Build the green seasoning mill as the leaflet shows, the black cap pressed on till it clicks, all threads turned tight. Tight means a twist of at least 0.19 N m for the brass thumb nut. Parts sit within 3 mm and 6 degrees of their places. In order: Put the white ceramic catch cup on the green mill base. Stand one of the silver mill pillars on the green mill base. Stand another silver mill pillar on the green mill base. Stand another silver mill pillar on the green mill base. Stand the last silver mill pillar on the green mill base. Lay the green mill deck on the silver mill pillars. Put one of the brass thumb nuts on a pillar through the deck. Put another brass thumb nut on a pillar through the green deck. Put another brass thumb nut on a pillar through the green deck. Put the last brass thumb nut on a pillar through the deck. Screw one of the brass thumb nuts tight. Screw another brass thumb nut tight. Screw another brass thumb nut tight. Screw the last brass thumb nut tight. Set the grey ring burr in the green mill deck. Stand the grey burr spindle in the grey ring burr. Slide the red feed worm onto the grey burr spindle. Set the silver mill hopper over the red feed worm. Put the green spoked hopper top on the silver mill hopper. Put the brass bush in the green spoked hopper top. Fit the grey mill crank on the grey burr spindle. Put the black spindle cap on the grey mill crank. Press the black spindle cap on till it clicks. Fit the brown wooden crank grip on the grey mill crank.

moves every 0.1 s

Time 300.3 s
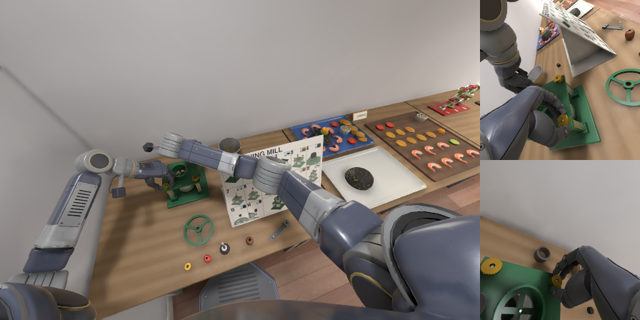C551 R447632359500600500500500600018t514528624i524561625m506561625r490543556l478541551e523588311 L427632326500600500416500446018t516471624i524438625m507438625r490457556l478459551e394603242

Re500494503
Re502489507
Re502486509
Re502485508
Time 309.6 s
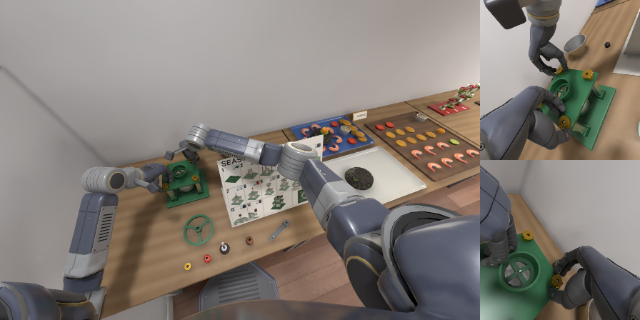C551 R447632359500600500432500573030t516524625i523570626m506569626r490540565l479539559e541583320 L427632327500600500476500403031t515476624i524430625m506430626r490459565l479460559e411617235

hold
R502500500
R502500499
hold
hold
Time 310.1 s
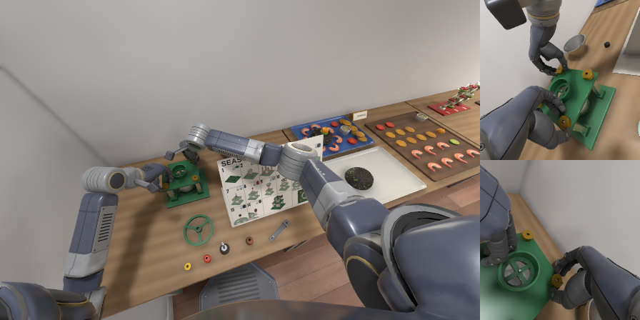C551 R447632359500600500432500573030t516524625i523570626m506569626r490540566l479539559e541583320 L427632327499600500475500403031t515476625i524430625m506430626r490460566l479461560e411617235

hold
Rt499505500i500494500m500494500 L501500499t500495500i500505500m500506500
L501500498e497498499
R500499499500500501500t500505500i500493500m500494500 L501500497t500499500i500505500m500506500
Rt500505500i500493500m500494500 L502500498t500501500i500505500m500506500
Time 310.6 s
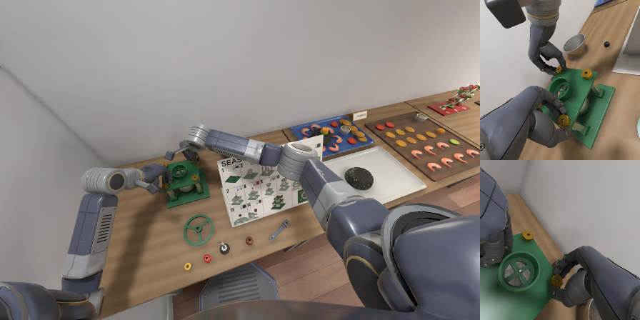C551 R447632359500600500432500573021t515528625i523563626m506563626r490540566l479539559e541583320 L427632327499600500475500403023t515474625i524435625m506436626r490460566l479461560e411617234

Rt501500500i500493500m500499500 L502500499500501499500i500505500m500506500
R501500500500502500500t501503499i500497499m500498499 L501500499500502499500i500505500m500506500
R501500499500508500500t501510497i499496498m500495497r500500498l500500499 L501500498500508500500i499505500m500500499
R501500499500516500500t501517495i499494497m500493497r500500497l500500497 L501500498500516501500t500497500i499501500m500502499
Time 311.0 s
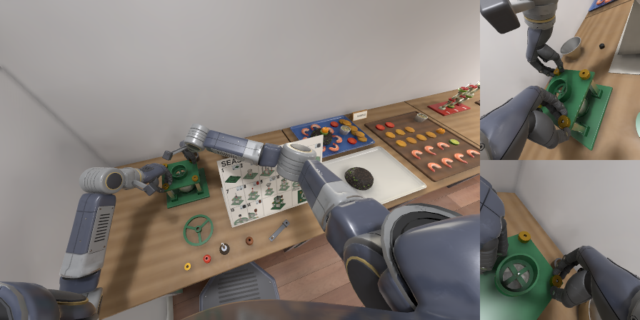C552 R446632359500600500436500577019t515527625i524561626m506562626r490540566l479539559e540584319 L427632327500600500470500405021t515475625i524439626m506440626r490460566l479461560e410616234

R501499499500526500500t501513497i499495498m500495498 L501500498500526500500t501491498i499503499m500505498r500500499l500500499
R501499499500534500500r500500497e476496496 L501500498500534500500t501485496i499506497m500508497r500500497l500500497
R501499499501537500500t505514496i499495498m499493497r500500497l501501498 L501500498500537500500t501483495i499509496m500509496l501500497
R502499500501537500500t508515496i499494498m499492497l501501498 L502500498500538500500t499485496r500500497
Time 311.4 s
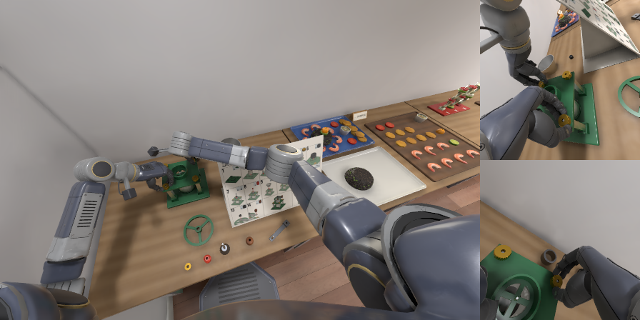C552 R447632359500600500484500599017t510529624i524560625m506561625r490540561l479540556e531583317 L427632327500600500426500432017t520472624i524438625m506441625r490460563l479461557e401610239

R501499499500537500500t509517496r500500497l501501498 L502499498500538500500t496486496i498510497r500500497l501499498
R500499499500535500500t511517495i498493498l500500498 L503499497499536500500t493486496l500500498
R499499498500522500500t512516496m500495498r500501497l500500498 L503499496499523500500i498511497m500505498r500500497l500500498
Rt514516496l500500498 Lt492486495i499510497r500500497l500500498
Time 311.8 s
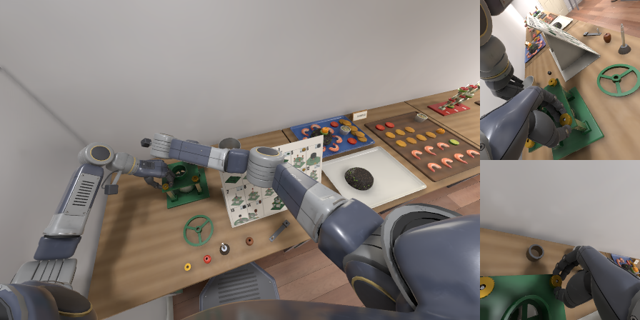C552 R447632359500600500524500597015t507530623i524560625m506559625r490541558l479540553e518580312 L427632327500600501406500466016t518471624i523437626m506444624r490460560l479461555e396603248

hold
Rt516516495i498492497r499501498l500501498 Lt495486496m500503498r500499498l500499498
R499499498t512512497i498494498m500497498l500501499 Lt497490498i499508498m500502499
R499498498t504504500i499498500m500499500r500501500l500500501 Lt499496499i500503499m500501499r499500500l501500500
Rt500499500i500501500m500501500r501499501l500499501 Lt501501500i500499500m500499500r500501501l500501501
Rt500498500i500502500m500502500 Lt501502500i500498500m500498500
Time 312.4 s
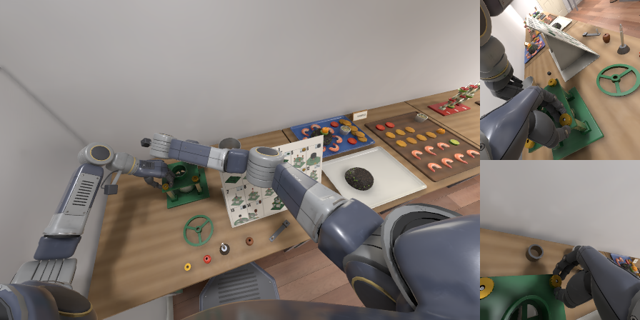C552 R447632359500600500524500597016t506529624i524561626m506560625r490542557l478541552e518580312 L427632327500600501406500466017t517472624i523436626m505444625r490460558l479460553e395603248

R499498498500499501500t501497500i500503500m500503500 L502498496t500503500i500497500m500496500
Rt501496500i500504500m500504500 Lt500504500i500496500m500495500
R501499498500498500500t505494501i500507500m500508500r499500503l501499502e501496502 L503499496500499500500t499504500i500495499m501488500r500500502l500500503
R501499499500492500500t506497501m500508500r499499504l501499505 L502499498500492500500t499501500i500497500m501488500r500499505
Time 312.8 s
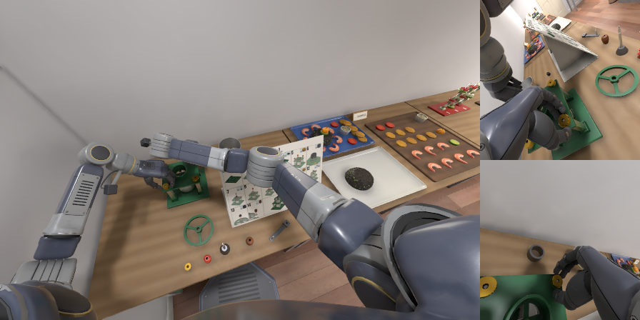C552 R447632359500600500523500597026t508525624i524566625m506565625r491541558l478540553e518580313 L427632326500600500406500466027t517476624i523432626m505437625r490461559l478461554e396603248

R501499500500484500500t506499501 L501499499500484500500t499500500m501489500r500500505l501501503e503506489
R502500499499476500500t504501500m500501500r500500505 L501499500500476500500t499499500m500497500r500499503l501501503
R502500499500470500500l500500503 L501500500500470500500m500502500r500500502l501500502
R502500499500467501500r500501503l500500502 L501500500500467500500r500500502
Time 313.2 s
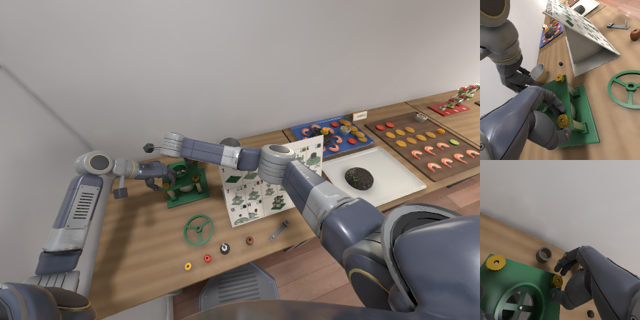C551 R447632359500600500489500599031t514524624i524569625m506570625r490540564l479539558e528582317 L427632326500600500422500437030t516476624i523430626m507431624r491460564l479462558e399608241

R502499500500469501500r500500502l500500502e528504507 L501499501500469500500m500500501l500500501
R501499500500481500500t501500500 L501499501500481501500l500500501
L501500500500493501500l500500501
Lm499497501
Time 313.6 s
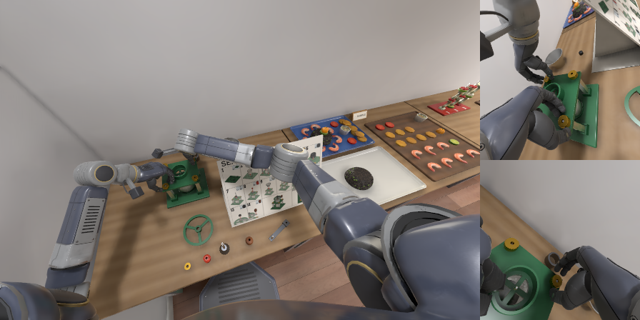C551 R446632359500600500460500592031t515524624i524569625m506570625r490540566l479539559e535583319 L427632327500600500444500417029t516476624i523430626m507433625r491460566l479461559e404612237

hold
Rt500504500i500496500m500497500 Lt499497500i500506500m500503501
Rt500505500i500495500m500496500 Lt499496500m500504500
Ri500495500m500496500 Li500507499m500505500
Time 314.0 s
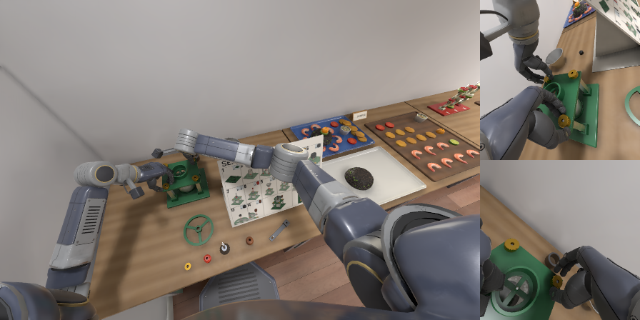C551 R447632359500600500460500592025t515527624i524567625m506567625r490540566l479539559e535583319 L427632327500600500444500417024t515474624i523435626m506434626r491460566l479461559e404612237

Rt500501500i500495500m500496500 Lt500496500i500507499m500506499
Rt500499500i500495500m500496500 Lt500501500m500505500
Ri500495500m500496500 Li501500500m500505500
Rm500496500 Lt501492498i499503499m500502499
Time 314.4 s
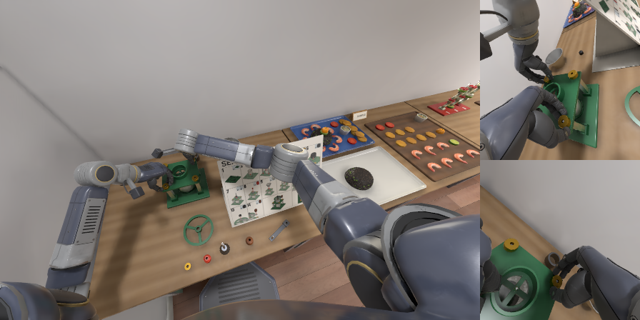C551 R446632359500600500460500592021t515526625i524561626m506563625r490540566l479539559e535583318 L427632327500600500444500417021t515474624i524438626m506439626r491460566l479461559e404612237

Ri499500500m500496500 Lt502476493i498509497m500508496r499499498l500499498
Rt500502500i499498500m501500500 Lt503471490i498513495m499510494r500500497l501500497
Rt501516496i498491497m500495497r500500499l500500499 Lm499511494l501500497
Rt502527491i498485495m499489494r500500497l501500497 Li498514495m499512494r500500497l501500498
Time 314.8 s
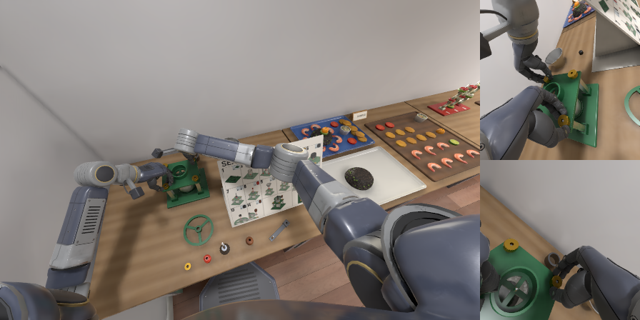C551 R447632359500600500460500592020t515526625i524561626m507562626r490540566l479539559e535583318 L427632326500600500444500417017t515471624i524439625m506439625r490460563l479461557e404612237

Rt502527490i498485494m499487494 Lr500500497l500500498
Rr500500497 Lt503473490i497514495l500500498
R502500499t503526490i497485494m500487494r500500497l501500498 Lm500513495r500500497l500500498
R502500499500501501500l500500498 L501500499500502500500t503472489i497515495m500513494l500499498
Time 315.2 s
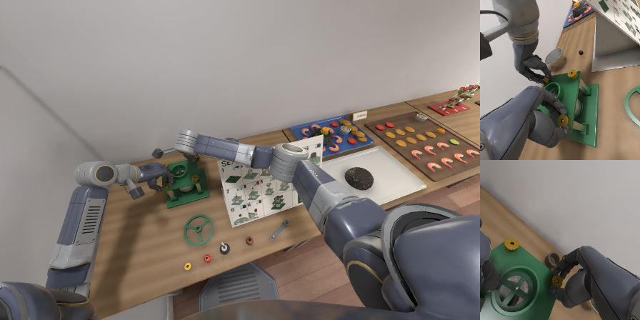C551 R447632359500600500460500592016t515529624i524559625m506561625r490540562l479539556e535583318 L427632326500600500444500417016t515471624i524439625m505439625r491460560l479461554e404612237

R502500499500508500500r500500497l500500498 L501500499500508500500t503471489r500499497l500499498
R501501499500516500500r500500497l500500498 L502501499500516500500t503470488i497516494m500514493l500499498e488490508
R501501499499524500500t503528490i497484494m498486494l500501498 L502501499500523500500t503468487i497517493m500515493
R502501499499528500500t506532487i496483493m498484493r500501498l500501498 L502501499500528500500t502465484i497519492m500515492r499499499l500499499
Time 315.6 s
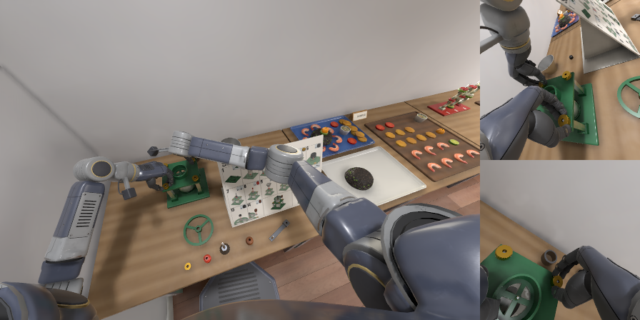C551 R446632359499600500476500597016t513529624i524559625m507562625r490540559l479539554e530583317 L427632327500600500431500427016t518471624i524439625m506440625r491459557l479460552e400609240

R503501499500530500500t509535485i496482492m498481491r500501498l500501498 L502501498500530500500t500464484i497520492m499515492l500499499
R503500499500528499500t512536484e470491491 L503500497500529500500t498465484r499499499
R504500499500518499500r499501499l500501499 L503500497500518500500t495466484i496522491r500499499
Rt514536484m499480490l500501499 L503500498500507500500
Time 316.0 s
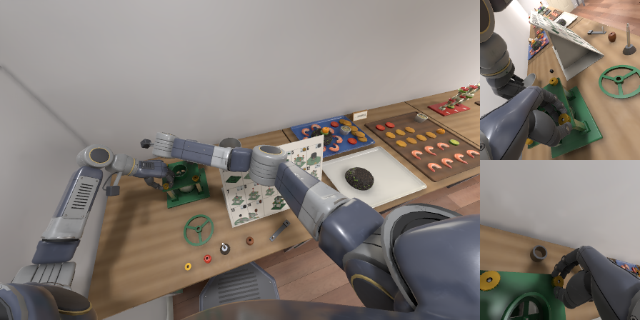C552 R447632359500600500516500599014t508530623i525556624m506562625r490541557l479541552e520580314 L427632327500600501408500460014t522469624i524438626m504443624r490459556l478459551e396603246

R504500498500502500500
Rt516535484r500502499 Lt493467485m502513493r500499499
Ri494483492m504483491
Rt512526490i495486494m505487494r500501499 Lt494475490i498517493m502511494r500499500
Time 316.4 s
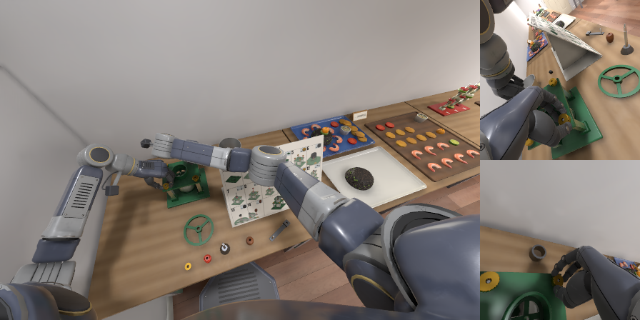C551 R447632359499600500519500598011t509532623i526558625m500559624r490543556l478541551e520580314 L427632327500600501407500462014t522468624i523437626m504443624r490458556l478458551e396603247

Rt504509498i498494498m502496498r500499500 Lt497491497i499506498m501503498r500500501
R503500500t499499500i501499500m499500500 L503500498499501500500t500501500i500499500m499499500r500501500
R502500500t499498500i500501500m498501500r500499501 Lt499502500i499498500m499498500
Rt500497500i500503500m498503500 Lt499503500i499497500m499496500
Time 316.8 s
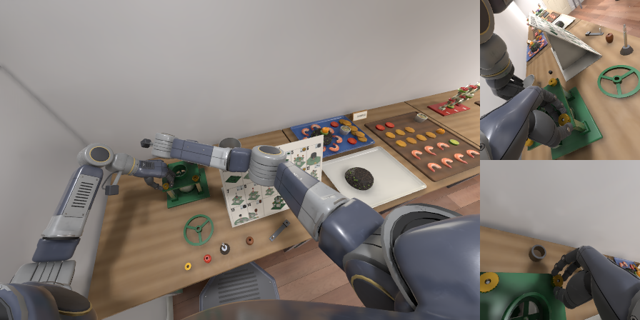C551 R447632359500600500519500598015t508530623i527558625m501561625r490542556l478541551e519580314 L427632327500600500407500463016t523470624i524436626m503442624r490458556l478458551e396603247

R502499499t500497500i500504500m498504500 L502499498t499503500i500496500m499495500
R502496499t504493500i500511499m501509500r500499504l501498502 L502496498t496506500i500493500m500490501r500502503l500501504
R501492499t505495501i499512500m504506501l500498505 L501491499500499500500t494505501m502491501r500501506l500501503
R501488499t505497501i497508500m504505501l500499504 L499487499500497500500t494503501i500498500r500501505l501502506
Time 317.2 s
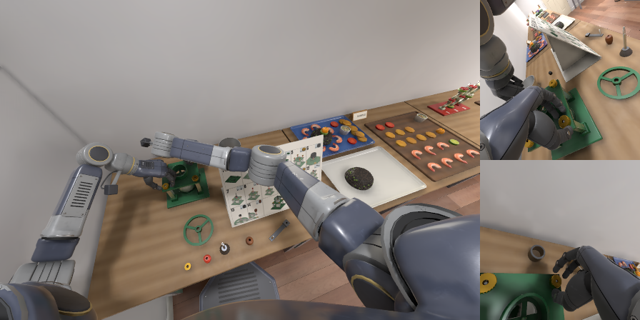C551 R447631359500600500519500598030t511523623i526568625m501568625r490541560l479540553e519580314 L427630326500600500407500463030t519476624i523429626m503432625r490460559l478459554e395602247

R501486499t503500501i498502501m504502501r500500505l500499503 L496486497500494500500m503498501r500499505l500500503
R501486499i498499500m503501500 L493488495500489500500m502499500r500499504l500500503
R501489498t501501500m503500500r500500504l501500502 L489494494500483501500r500500504l500500502e500504483
R501492498l501500502 L485500493500479501500t499500500e503508478
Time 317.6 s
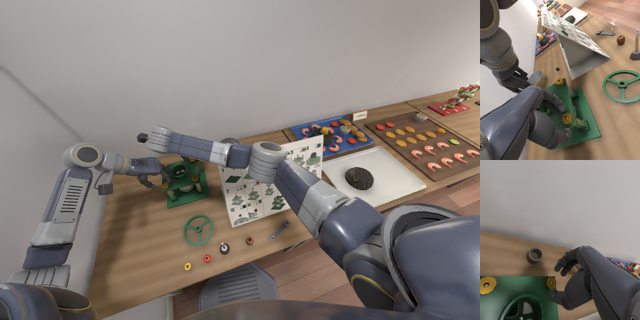C552 R447626359500600500519500598032t514523624i524570625m505570626r490540564l478539556e519578315 L424626325500600500415500448032t516477625i523430626m506430625r490459564l478460557e394603243

R501495499t501500500r500500502 L484503491500476500500e508512476
Rl500500502 L483505491500475500500l500500501e512514475
L483506492500474500500e515514477
L483506492500475500500e516514480
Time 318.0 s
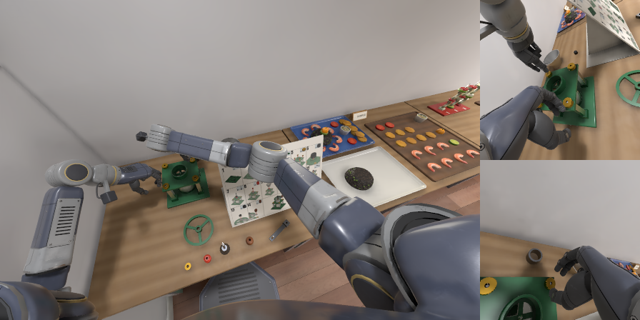C551 R447625359500600500519500598032t515523624i524570625m506570626r490540566l479539559e519577315 L416629321500600500440500420032t515477625i523430626m506429625r490460566l478460559e400609233

Rl500500501 L485504492500478501500l501501501e515512484
L488503493500481501500e513509488
L492502495500486500500
L495502497500492500500
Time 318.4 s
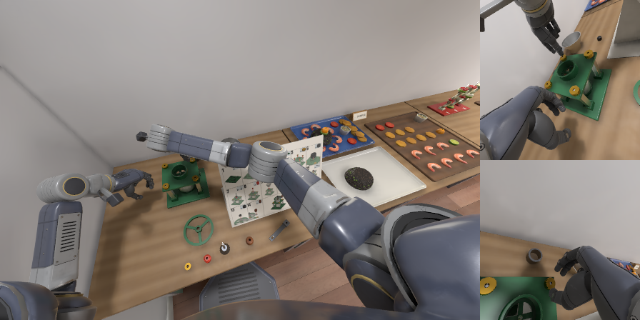C551 R447625359500600500519500598032t515523624i524570625m506570626r490540566l479539559e519577315 L410630319500600500466500406032t515477625i523430626m506429625r490460566l479461560e406613227

hold
L500500499500499501500
L501499499
hold
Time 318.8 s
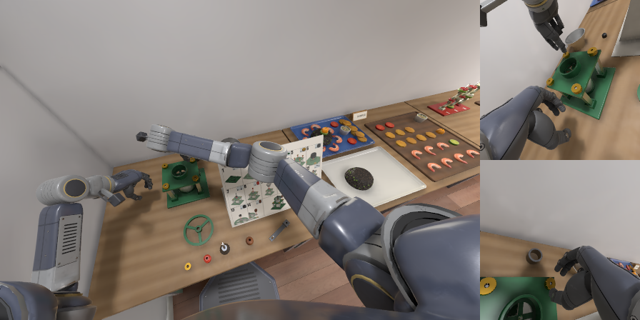C551 R447625359500600500519500598032t515523624i524570625m506570626r490540566l479539559e519577315 L409631319500600500469500405032t515477625i523430626m506429625r490460566l479461560e407614226

hold
hold
R502497499 L501497499
R502491499e500490501 L501491499e499491501
R501482499e500481501 L501483499e500483500
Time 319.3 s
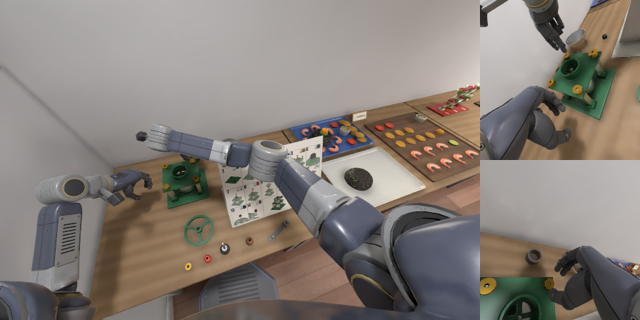C552 R447624359500600500519500598032t515523624i524570625m506570626r490540566l479539559e519578315 L409630319500600500469500405032t515477625i523430626m506429625r490460566l479461560e407615226

R501476499e499477500 L502476498e499478501
R502474499e499477500 L502473498e496477502
R502476499e499478500 L501476499e497478502
R502479499e499480500 L501479500e499479501
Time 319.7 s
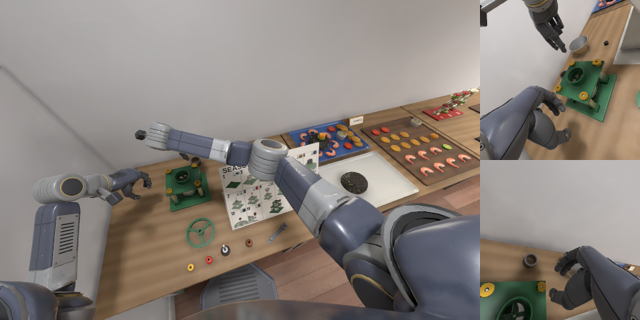C551 R447623359500600500519500598032t515523624i524570625m506570626r490540566l479539559e519577316 L409629318500600500469500405032t515477625i523430626m506429625r490460566l479461560e406614227

R501482499e499481499 L502482500e501480501
R501487499e499483499 L502487499e503483499
R502494499 Le503491499
hold
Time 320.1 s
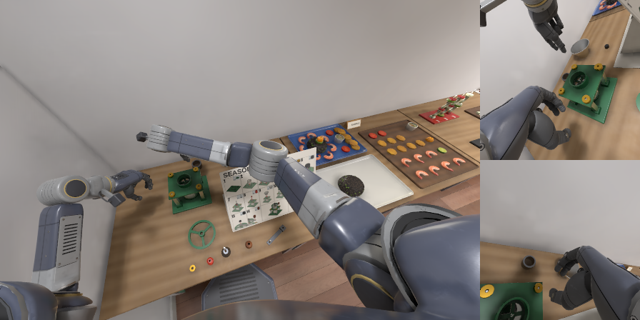C551 R447625359500600500519500598032t515523624i524570625m506570626r490540566l479539559e519577315 L410631318500600500469500405032t515477625i523430626m506429625r490460566l479461560e407614226

hold
hold
hold
L501498499 B501499501
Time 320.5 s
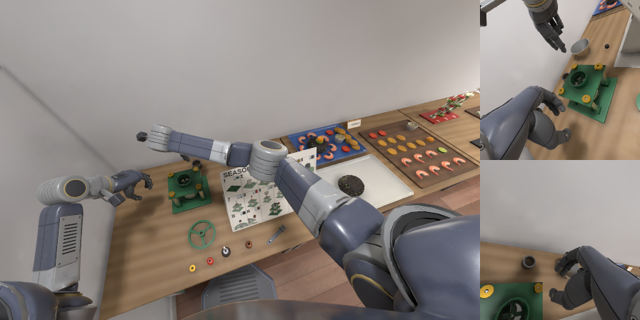C551 R447625359500600500519500598032t515523624i524570625m506570626r490540566l479539559e520577315 L410631318500600500469500405032t515477625i523430626m506429625r490460566l479461560e407614226

B508492508
B520481518
B530471528
B536465533
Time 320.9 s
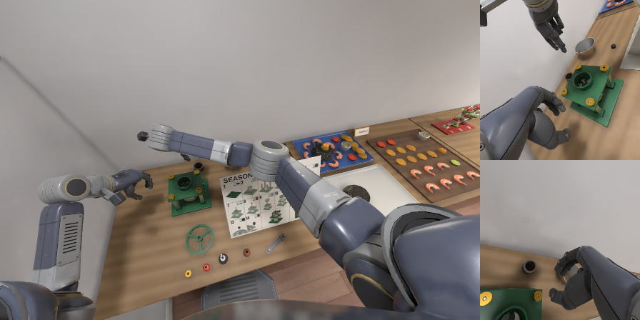C551 R448624361500600501519499598032t515523624i524570625m506570626r490540566l479539559e522577318 L410631320500600501469501405032t515477625i523430626m506429625r490460566l479461560e408614229

B536465533
B532469528
B522478520
B510490510
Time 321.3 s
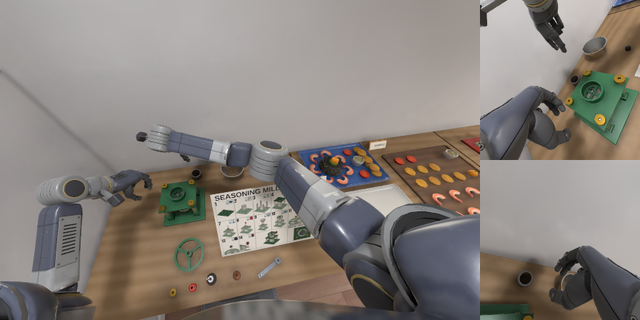C552 R446625358499600499519501598032t515523624i524570625m506570626r490540566l479539559e517577312 L409631317499600499469499405032t515477625i523430626m506429625r490460566l479461560e405614223

hold
hold
hold
hold
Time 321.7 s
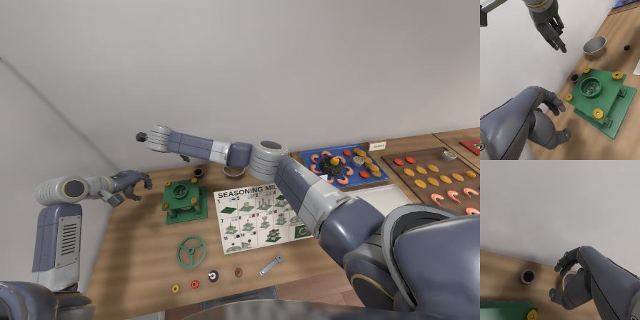C551 R447624359500600500519500598032t515523624i524570625m506570626r490540566l479539559e520577317 L410631319500600501469500405032t515477625i523430626m506429625r490460566l479461560e408614227

hold
hold
hold
R499498496
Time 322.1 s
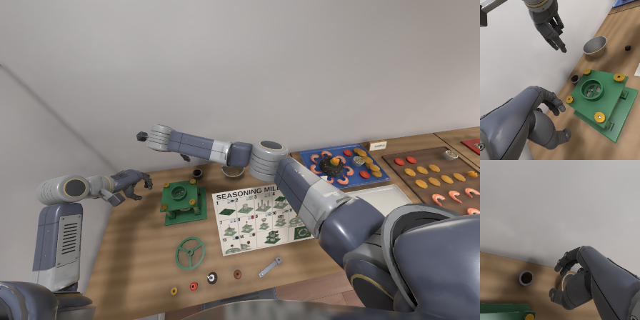C552 R447625359500600500519500598032t515523624i524570625m506570626r490540566l479539559e519577315 L409631318500600500469500405032t515477625i523430626m506429625r490460566l479461560e406614226

hold
R502499498
R507500500 L503501503500498500500
R512501500 L505503507500495500500
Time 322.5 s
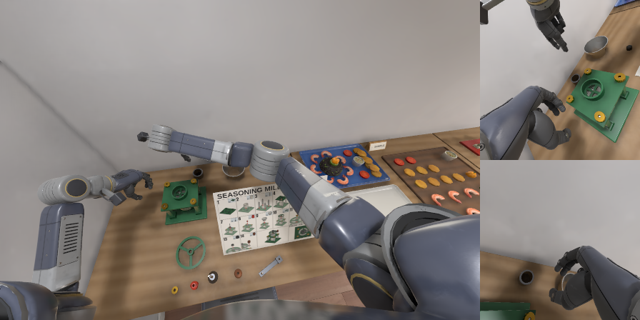C551 R448625359500600500519500598032t515523624i524570625m506570626r490540566l479539559e521577316 L410631319500600500470500405032t515477625i523430626m506429625r490460566l479461560e407614227

R520500500 L509507511500491500500
R528500498 L511510516500486500500
R537501497 L514513521500481500500
R543502497e540511506 L516516525501478501500
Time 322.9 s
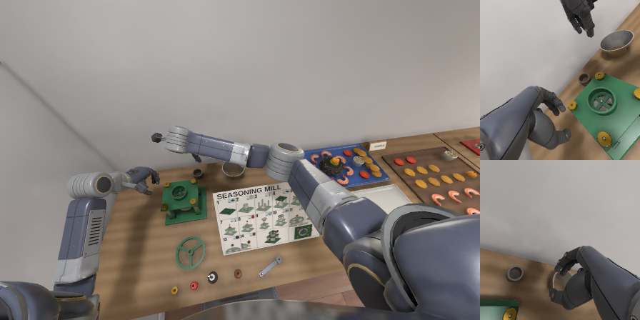C551 R459625359500600500519500598032t515523624i524570625m506570626r490540566l479539559e532582318 L413636326500600499490500401032t515477625i523430626m506429625r490460566l479461560e411617231

R545502498 L515516524501479501500
R545502498 L513513521501482500500
R544501498 L509509515501486500500
R544501497e541509496 L506506509500491500500
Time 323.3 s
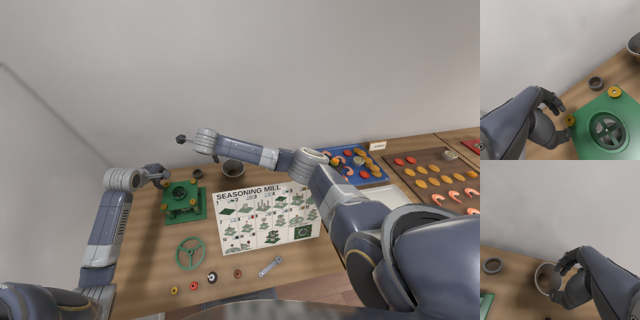C552 R480626359499600500519500598032t515523624i524570625m506570626r490540566l479539559e550587318 L418642336500600500519500402032t515477625i523430626m506429625r490460566l479461560e415619237

R545502497e541507494 L503503503500496500500
R545502497e540508490 L501500500
R545501497e539507487
R544502498
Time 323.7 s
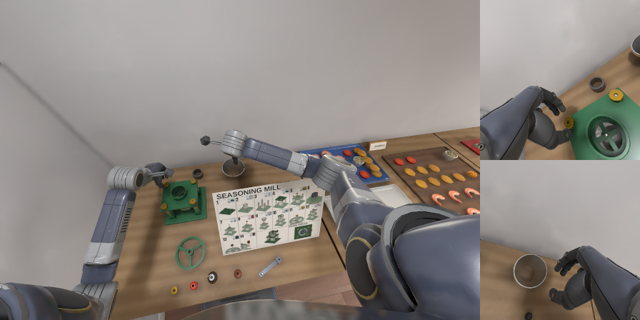C551 R500627358499600500519500598032t515523624i524570625m506570626r490540566l479539559e568591314 L419642337500600500521500402032t515477625i523430626m506429625r490460566l479461560e415619238

R540502498
R534501498
R525500498
R516501498e513499494
